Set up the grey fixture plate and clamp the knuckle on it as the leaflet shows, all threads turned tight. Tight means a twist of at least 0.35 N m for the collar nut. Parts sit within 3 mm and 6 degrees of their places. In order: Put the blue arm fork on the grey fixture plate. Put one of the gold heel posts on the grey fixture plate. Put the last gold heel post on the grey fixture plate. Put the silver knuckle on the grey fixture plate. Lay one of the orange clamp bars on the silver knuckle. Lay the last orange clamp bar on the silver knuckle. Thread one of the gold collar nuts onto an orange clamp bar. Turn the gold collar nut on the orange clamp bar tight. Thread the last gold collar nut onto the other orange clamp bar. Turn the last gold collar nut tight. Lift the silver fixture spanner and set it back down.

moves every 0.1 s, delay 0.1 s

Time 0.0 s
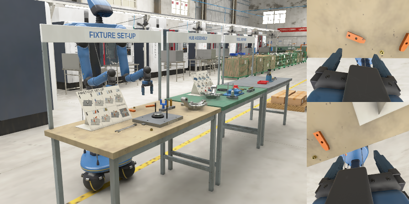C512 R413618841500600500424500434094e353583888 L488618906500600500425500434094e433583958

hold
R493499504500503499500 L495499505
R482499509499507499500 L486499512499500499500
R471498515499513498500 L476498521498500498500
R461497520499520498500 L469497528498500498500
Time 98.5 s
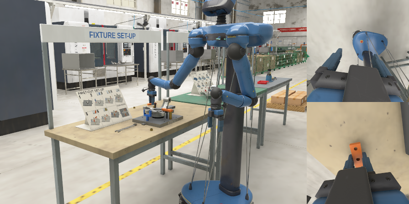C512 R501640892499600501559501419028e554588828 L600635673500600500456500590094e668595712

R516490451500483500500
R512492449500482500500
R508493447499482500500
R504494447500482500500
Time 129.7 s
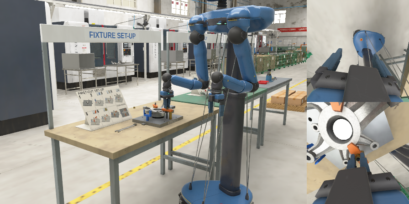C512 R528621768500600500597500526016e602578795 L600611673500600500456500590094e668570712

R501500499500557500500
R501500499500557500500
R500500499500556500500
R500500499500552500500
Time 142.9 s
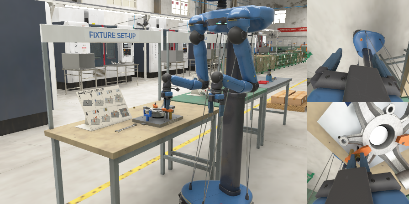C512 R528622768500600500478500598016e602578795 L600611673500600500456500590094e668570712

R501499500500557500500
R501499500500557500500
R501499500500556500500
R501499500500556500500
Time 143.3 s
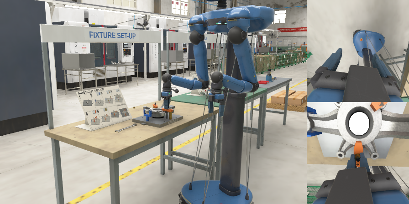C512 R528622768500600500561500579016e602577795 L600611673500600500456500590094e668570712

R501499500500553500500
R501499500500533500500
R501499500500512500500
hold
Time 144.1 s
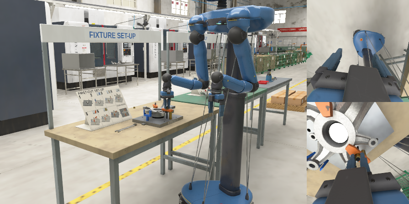C512 R528622768500600500599500517018e602577795 L600611673500600500456500590094e668570712

hold
R501500501
hold
R501500501500501499521
hold
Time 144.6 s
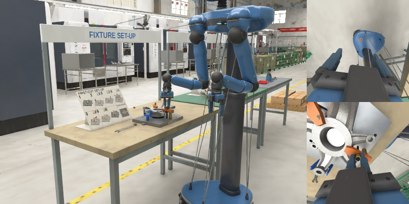C512 R528622767500600500600500506018e602577795 L600611673500600500456500590094e668570712

hold
hold
hold
hold
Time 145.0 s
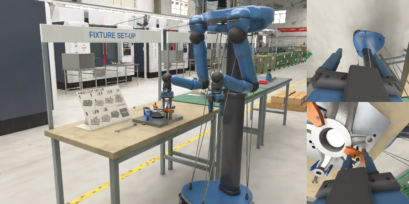C512 R528622768500600500600500505039e602577795 L600611673500600500456500590094e668570712

R499499500
R499498500
R500495500
R501492500
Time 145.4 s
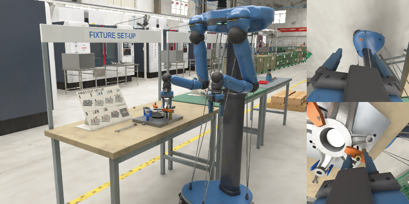C512 R528621768500600500600500505039e602578795 L600611673500600500456500590094e668570712

R500489500
R500488500
R500489500
hold
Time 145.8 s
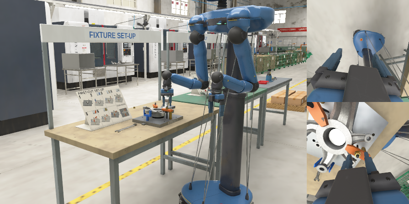C512 R528616768500600500600500505039e601578794 L600611673500600500456500590094e668570712

R500498500
hold
hold
R497489509500496503500
R493478520499492506500
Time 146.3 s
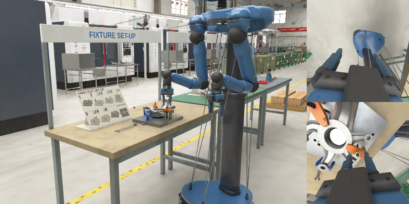C512 R528614769499600500600501508039e601578794 L600611673500600500456500590094e668570712

R490476534500487507500
R488478545502483507500
R485481550504481506500
R483483551506479506500
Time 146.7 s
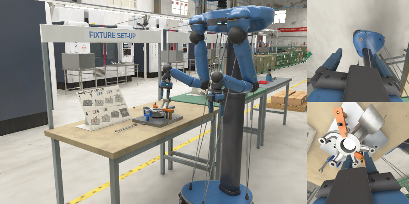C512 R522604788488599499594511531039e602578790 L600611673500600500456500590094e668570712

R481485551507478505500
R480486552509477504500
R480487552510475503500
R479487552511474502500
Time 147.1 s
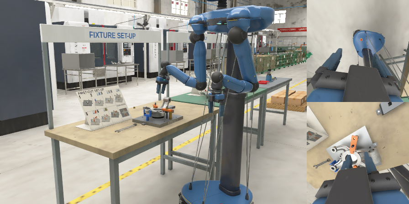C512 R514597810481598505576512564039e592579788 L600611673500600500456500590094e668570712

R477487552511473501500
R476488551511473500500
R474489550511473499500
R473489549511473498500
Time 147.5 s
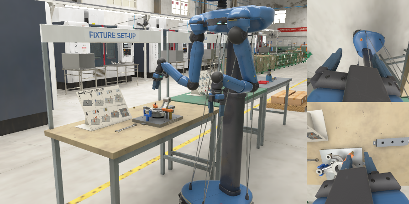C512 R503592833477597511543500590039e576578795 L600611673500600500456500590094e668570712

R472489548510473496500
R471489547508473494500
R469490545507473493500
R467490544505474493500
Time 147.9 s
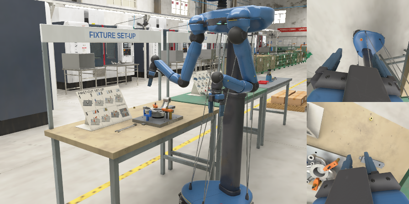C512 R491588854479597514502487599039e559573808 L600611673500600500456500590094e668570712

R466490542502475492500
R465490540500476491500
R465491537498478490500
R465491534497481489500
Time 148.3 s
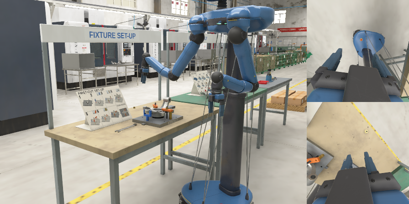C512 R475584872489599507465490593039e540558824 L600611673500600500456500590094e668570712

R468492529497484491500
R471492525497487494500
R473493523497489496500
R475493519498491498500
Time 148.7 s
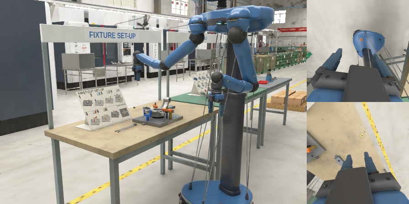C512 R463581884500600500446500584039e525537836 L600611673500600500456500590094e668570712

R480494515500493500500
R488497508
hold
hold
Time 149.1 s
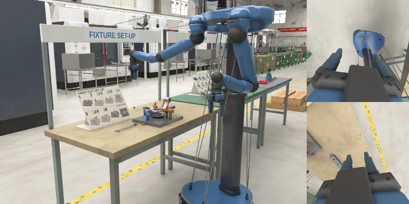C512 R457580888500600500441500580039e521526840 L600611673500600500456500590094e668570712

R499499499
R499499500500499500500
R500500500
hold
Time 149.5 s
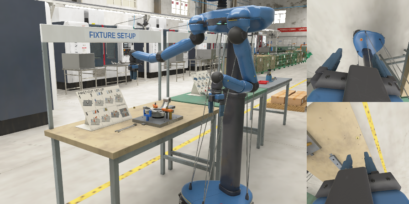C512 R457579888500600500440500580039e520526839 L600611673500600500456500590094e668570712

hold
R500502500 L500502500
R500507499e500507500 L500507500e500507500
R500512499e500514500 L500513500e500514500
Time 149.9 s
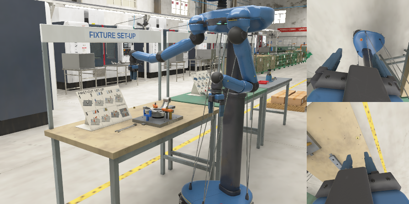C512 R457581888500600500440500580039e521527839 L600612673500600500456500590094e668571712

R500517500e500518500 L500517500e500519500
R500520500e500519500 L500520500e500520500
R500525500e500520500 L500524500e501520501
R500524500e500520500 L500524500e501519501
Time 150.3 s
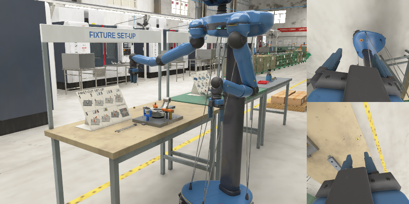C512 R457589888500600500440500580039e521533839 L600620673500600500456500590094e668578712

R500520500e500519500 L501521500e500519500
R500518500e500519500 L501519500e500519500
R500519500e500520500 L500519500e500520500
R500519500e500520500 L500518500e500520500
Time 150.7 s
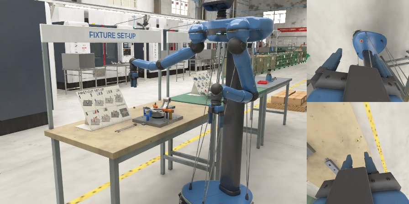C512 R457600888500600500440500580039e521544839 L600631673500600500456500590094e668588712

R500519500e500520500 L500519500e500520500
R500518500e500520500 L500519500e500520500
R500519500e500520500 L500520500e500520500
R500521500e500520500 L500521500e500520500
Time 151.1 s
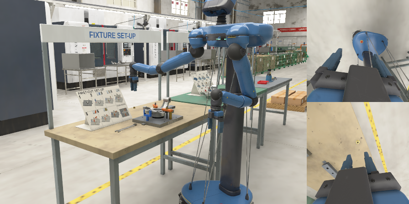C512 R457609888500600500440500580039e521553839 L600640673500600500456500590094e668597712

R501520500e500520500 L500520500e500520500
R501519500e500520500 L500519500e500520500
R500519500e500520500 L500519499e500520500
R500519500e500520500 L500519500e500520500
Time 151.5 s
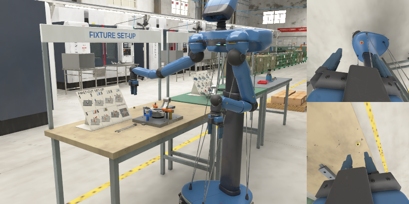C512 R457618888500600500440500580039e521562839 L600649673500600500456500590094e668606712

R500518500e500519500 L500518500e500520500
R500519500e500519500 L501519500e500520500
R500520500e500520500 L501520500e500520500
R500520500e500521500 L500520500e500520500
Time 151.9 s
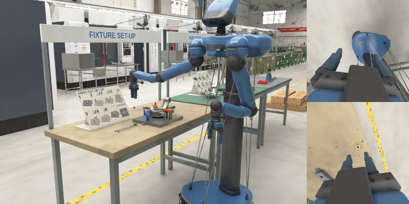C512 R457627888500600500440500580039e521571839 L600658673500600500456500590094e668615712

R500519500e500520500 L500519500e500520500
R500516500e500520500 L500517500e499520500
R500511500e500518500 L500512500e498519499
R500506500e500511500 L500506500e499512499
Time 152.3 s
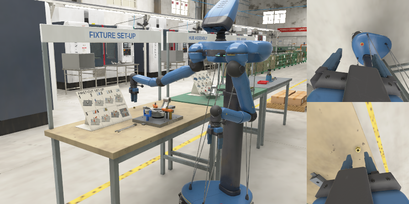C512 R457634888500600500440500580039e521580839 L600665673500600500456500590094e668624712

hold
hold
hold
hold
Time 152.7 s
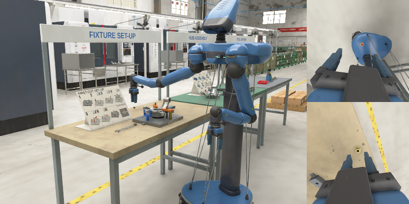C512 R457634888500600500440500580039e520580839 L600665673500600500456500590094e668625712

R500511500500498500500
R500521500500496500500
R500522500
R500519500500499500500
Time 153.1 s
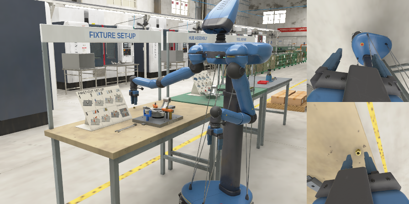C512 R457640888500600500437500578039e521581839 L600665673500600500456500590094e668625712

R500517500500499500500
R500514500
R500508500
hold
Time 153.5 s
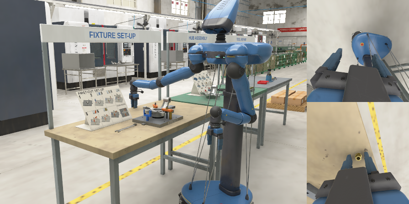C512 R457647888500600500436500577039e520579840 L600665673500600500456500590094e668625712

hold
R500500500500500500461
hold
hold
hold
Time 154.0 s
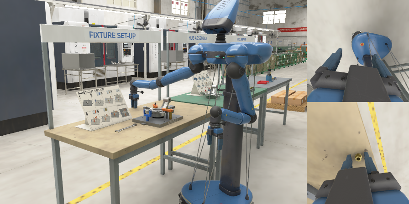C512 R457647888500600500436500577037e520579840 L600665673500600500456500590094e668625712

hold
hold
R500498500
R500491500
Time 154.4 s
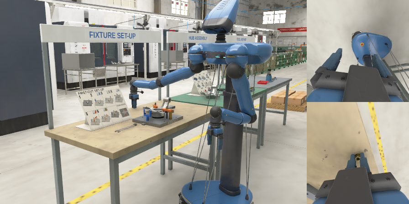C512 R457647888500600500436500577016e520579840 L600665673500600500456500590094e668625712

R500485500
R501492500
R501503500
hold
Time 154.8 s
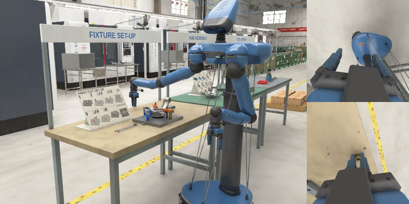C512 R457643888500600500436500577016e520580840 L600665673500600500456500590094e668625712

hold
hold
hold
R500499500 L500499499
R500495500e499494500 L500496500e500495500
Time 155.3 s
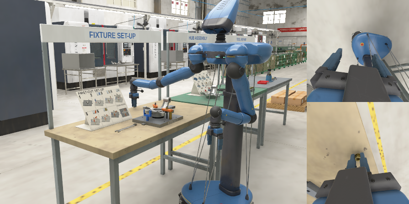C512 R457645888500600500436500577016e520580840 L600665673500600500456500590094e668625712

R500490500e500488500 L500490500e501489500
R500485500e500484500 L501485500e500484500
R500481499e500482500 L501481500e500482500
R500476499e500481500 L500477500e499481500
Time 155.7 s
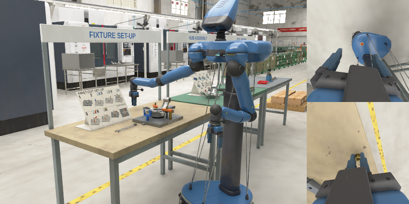C512 R457639888500600500436500577016e520573840 L600660673500600500456500590094e668619712

R501474500e500481500 L500475500e498481499
R501477500e500481500 L500478500e499481500
R500480500e500480500 L500480500e500480500
R500481500e500479500 L500480500e500480500
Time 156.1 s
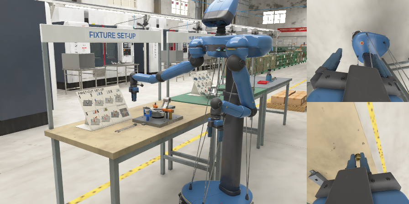C512 R457629888500600500436500577016e520565840 L600650673500600500456500590094e667610711

R500480500e500480500 L500480500e500480500
R500480500e500480500 L500481500e500480500
R500480500e500480500 L500480500e500480500
R500480500e500480500 L500481500e500480500
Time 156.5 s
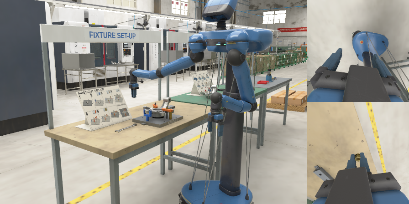C512 R457620888500600500436500577016e520556840 L600641673500600500456500590094e667601711

R501479500e500481500 L500480500e500480500
R501480500e500480500 L501481500e500480501
R500481500e500480500 L501480500e500480501
R500480500e500480500 L500480500e500481500
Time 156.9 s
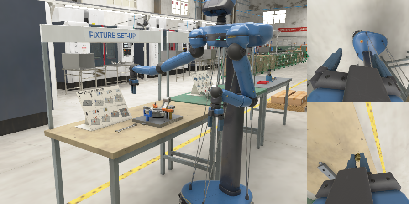C512 R457611888500600500436500577016e520547840 L600632673500600500456500590094e667592712

R500479499e500480500 L500480500e499481500
R500480499e500480500 L500480499e500480500
R500480500e500479500 L500480499e500479500
R500480500e500479500 L500480500e500479500
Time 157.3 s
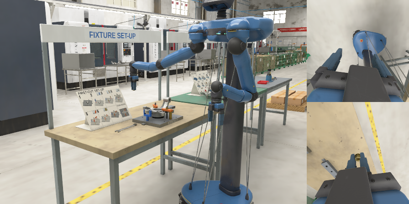C512 R457603888500600500436500577016e520540840 L600624673500600500456500590094e667586712

R500479500e500480500 L500480500e500480500
R501480500e500480500 L500480500e500480500
R501482500e500479500 L500482500e501479500
R500486500e499478500 L500486500e502478501
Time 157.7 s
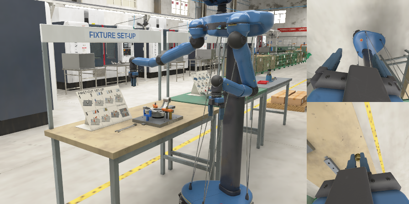C512 R457593888500600500436500577016e520529840 L600614673500600500456500590094e667574712

R500490500e499484500 L501490500e502485501
R500495500
hold
hold
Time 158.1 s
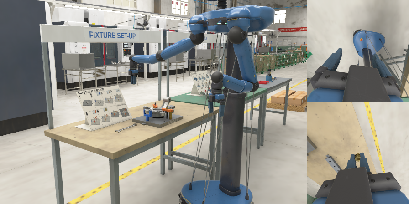C512 R457590888500600500436500577016e520525840 L601611673500600500456500590094e668570712

hold
hold
R506502490500496500500
R512505479500491500500
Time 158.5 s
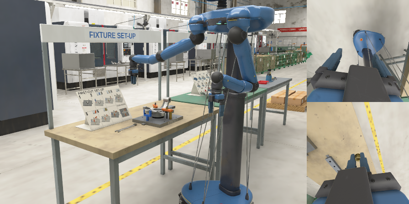C512 R457590888500600500436500577016e520525840 L600611673500600500456500590094e668570712

R518509468500485500500
R523510461500479500500
R526512457500474499500
R526513456499471499500
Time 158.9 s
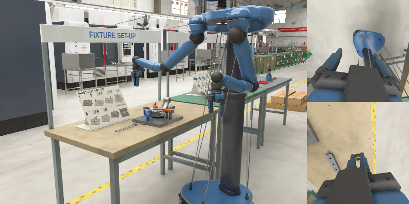C512 R466594873499600501418499557016e529546830 L600611673500600500456500590094e668570712

R526513456499468499500
R526513456499465499500
R526513456500463500500
R525513456502462502500
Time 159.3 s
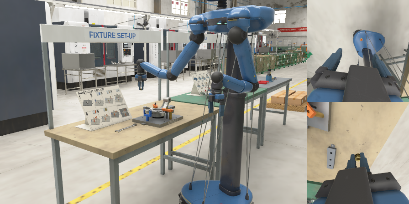C512 R478600851499600501400499502016e545565813 L600610673500600500456500590094e668570712

R525513456502462503500
R525513456502463502500
R525512456501464500500
R525512456501465499500
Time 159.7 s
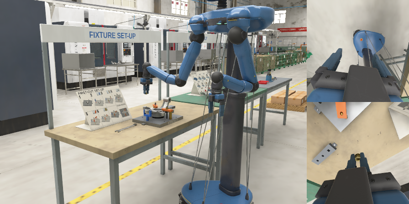C512 R489606832495600503415497448016e561575800 L600611673500600500456500590094e668570712

R525513457500467499500
R526513457499470498500
R525512459499475497500
R522510463499480496500
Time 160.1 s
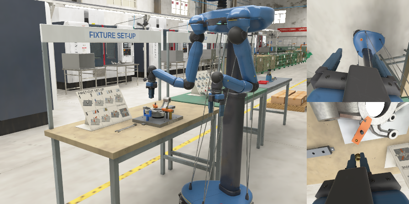C512 R501612813497600501447499415016e575578792 L600611673500600500456500590094e668570712

R517508471499486497500
R512506480499491498500
R506503489499495499500
hold
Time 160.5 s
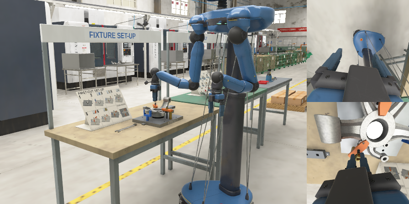C512 R506614803500600500461500408016e581579790 L600611673500600500456500590094e668570712

R500500500
hold
hold
R501501499
R501503499
